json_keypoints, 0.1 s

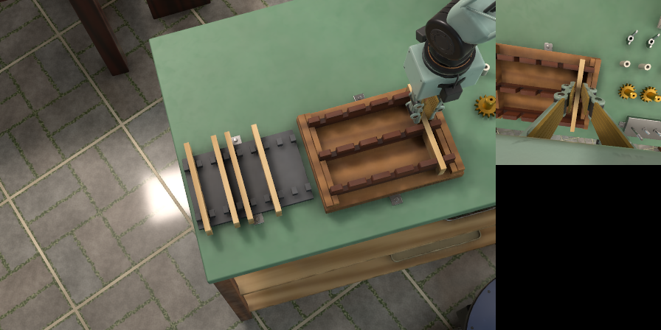R 313 -550 925, 0 0 -100, -100 0 0, 18. Camera 737 -59 2228, -2 -34 -94, -96 26 -7
{"arm": {"points": [312.4, -550.1, 1045.2, 331.8, -550.2, 925.3, 293.6, -550.1, 925.2]}}

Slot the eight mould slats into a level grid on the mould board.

{"arm": {"points": [313.9, -550.4, 1061.7, 333.4, -550.4, 941.8, 295.2, -550.3, 941.7]}}
